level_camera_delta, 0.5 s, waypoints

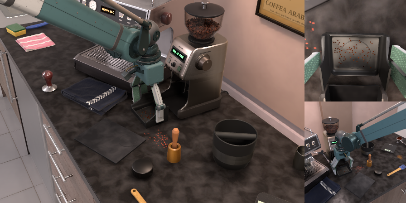R 8 793 1118, 5 100 3, -48 0 88, 138. Camera 830, 1 56 83, 100 -2 0

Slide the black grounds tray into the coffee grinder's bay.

R454512475511501479500
